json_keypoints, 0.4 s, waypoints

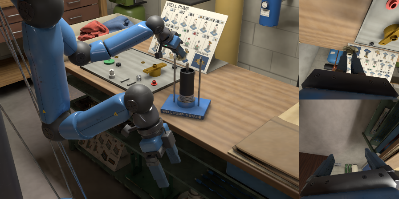R 293 -495 134, 24 -27 -93, 75 66 0, 94. L 719 135 166, 65 17 -74, -28 96 -3, 17. Base. Camera -105 -1170 794, 40 78 -49, 89 -46 -2
{"right": {"points": [264.3, -462.3, 245.4, 250.6, -532.8, 133.6, 335.8, -457.2, 133.5]}, "left": {"points": [641.0, 115.1, 254.8, 714.3, 152.8, 165.8, 724.5, 117.8, 166.8]}, "base": [0.0, 0.0, 0.000]}

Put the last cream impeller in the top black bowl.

{"left": {"points": [590.5, -4.2, 337.3, 655.7, 46.4, 248.6, 671.1, 17.4, 249.4]}}
